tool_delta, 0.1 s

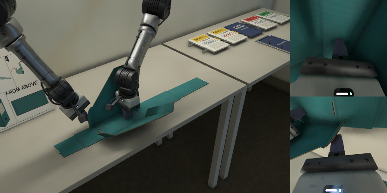R -232 727 948, 36 88 31, -67 47 -57, 0. L -67 766 1005, 0 100 0, -65 0 76, 0. Base. Camera 781, 0 56 83, 100 0 0

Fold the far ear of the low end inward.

R513494502500500500501 L499500508500500500501
